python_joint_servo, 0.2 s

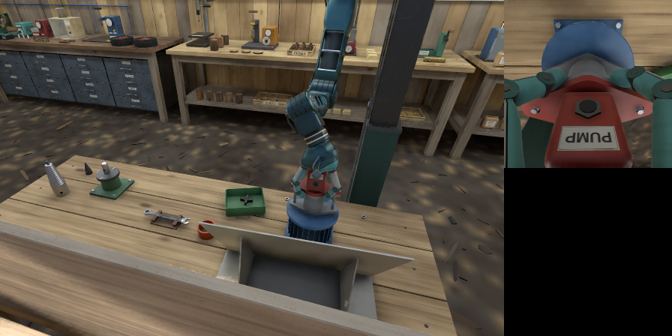R joints -85 17 91 37 -91 118, 51 423 188, -1 0 -100, 90 -44 -1, 67, tips 0 -37 151, 31 18 151, -45 26 152. Torso joints 833. Base. Camera 2 1066 692, 29 -78 -56, -94 -34 -1
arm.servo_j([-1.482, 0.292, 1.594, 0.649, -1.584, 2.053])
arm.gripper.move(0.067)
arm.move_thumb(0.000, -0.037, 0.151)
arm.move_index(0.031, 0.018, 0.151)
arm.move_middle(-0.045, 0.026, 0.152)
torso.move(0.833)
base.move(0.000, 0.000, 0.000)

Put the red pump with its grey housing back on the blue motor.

arm.servo_j([-1.482, 0.277, 1.622, 0.643, -1.587, 2.085])
arm.gripper.move(0.052)
arm.move_thumb(-0.001, -0.019, 0.145)
arm.move_index(-0.006, 0.013, 0.136)
arm.move_middle(0.006, 0.001, 0.127)
